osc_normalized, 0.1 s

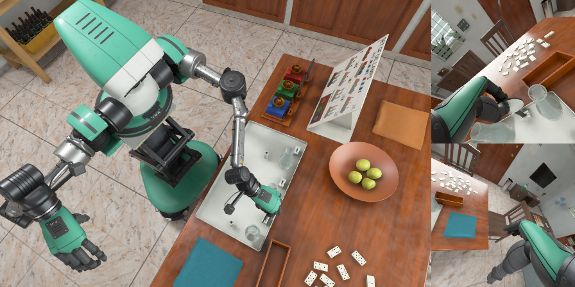R 398 -418 434, -1 0 -100, 94 -34 -1, 96, tips 15 -12 123, 21 106 124, 4 106 125, -13 107 122, -28 104 102. L 692 -31 144, 11 2 -99, -98 -16 -11, 0, tips 15 -38 124, 23 -51 125, 6 -52 125, -10 -40 59, -21 -40 53. Base. Camera 755 -260 1092, -36 31 -88, 78 62 -10

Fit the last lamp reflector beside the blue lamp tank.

[0.000, 0.000, 0.000, 0.000, 0.000, 0.000, -1.00, 0.000, 0.000, 0.000, 0.000, 0.000, 0.000, 0.000, 0.000, 0.000, 0.000, 0.000, 0.000, 0.000, 0.000, 0.000, -0.022, 0.014, 0.114, 0.000, 0.000, 0.000, 1.00, 0.000, 0.000, 0.000, 0.000, 0.000, 0.000, 0.000, 0.000, 0.000, 0.000, 0.000, 0.000, -0.003, -0.006, -0.008, 0.000, 0.000, 0.000]
